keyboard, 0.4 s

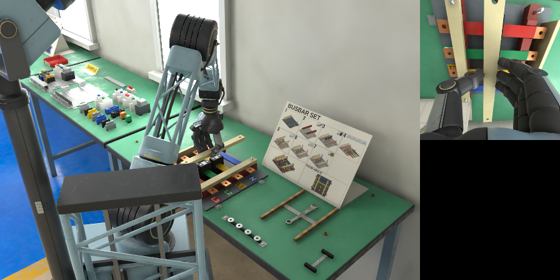R -36 922 1545, -5 100 4, -66 -7 75, 24, tips 0 -24 175, 30 24 177, 0 24 177, -30 24 178. Base. Camera 1066, -2 49 87, 100 4 0

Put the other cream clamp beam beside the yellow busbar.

> a64 f13 w56 x15
